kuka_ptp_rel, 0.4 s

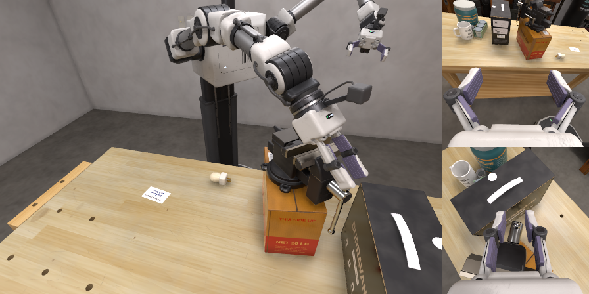R joints 113 0 37 15 -31 159, 898 -221 292, 71 13 -69, 18 -98 0, 30. L joints 162 52 120 54 -27 56, 544 277 339, 56 -76 -32, -78 -62 11, 96. Torso joints 759. Camera 1076 -551 588, -74 34 -58, 46 89 -6

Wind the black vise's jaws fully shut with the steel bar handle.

R: PTP_REL {A1 -0.29, A2 -0.28, A3 2.47, A4 -1.10, A5 2.85, A6 1.61}
L: PTP_REL {A1 0.07, A2 0.07, A3 0.06, A4 -0.08, A5 0.07, A6 0.05}
